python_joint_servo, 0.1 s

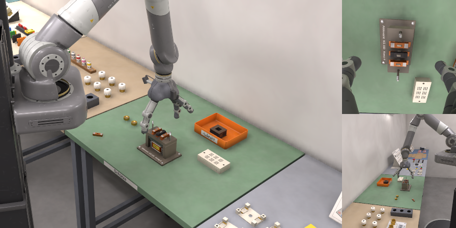R joints -16 45 13 118 -33 23 17, 463 210 144, 0 0 -100, 88 47 0, 138, tips 0 -82 177, 30 125 157, 0 79 179, -30 124 157. Torso joints 965. Base. Camera 62 -1297 1123, 24 82 -52, 97 -25 4
arm.servo_j([-0.278, 0.780, 0.228, 2.066, -0.582, 0.399, 0.303])
arm.gripper.move(0.138)
arm.move_thumb(0.000, -0.082, 0.177)
arm.move_index(0.030, 0.125, 0.157)
arm.move_middle(0.000, 0.079, 0.179)
arm.move_ring(-0.030, 0.124, 0.157)
torso.move(0.965)
base.move(0.000, 0.000, 0.000)

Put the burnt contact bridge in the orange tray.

arm.servo_j([-0.281, 0.784, 0.224, 2.065, -0.582, 0.395, 0.306])
arm.gripper.move(0.123)
arm.move_thumb(0.000, -0.074, 0.176)
arm.move_middle(0.000, 0.069, 0.178)
arm.move_ring(-0.030, 0.125, 0.156)
